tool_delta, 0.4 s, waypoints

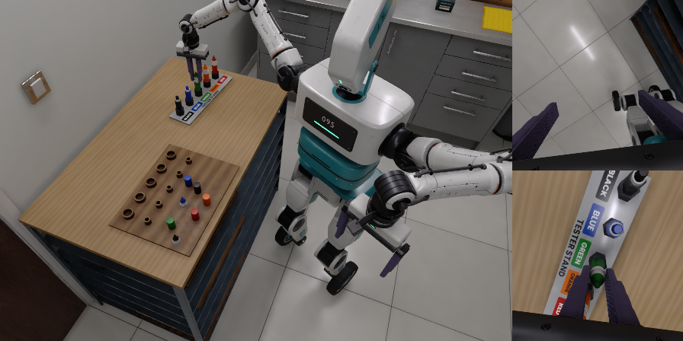R -254 1025 1363, 1 100 0, -97 1 24, 24. L 272 821 410, 0 100 0, -67 0 74, 128. Base. Camera 1129, 1 78 63, 100 -1 0

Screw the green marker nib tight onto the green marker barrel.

R500500500500501602495 L501501500 B500500500
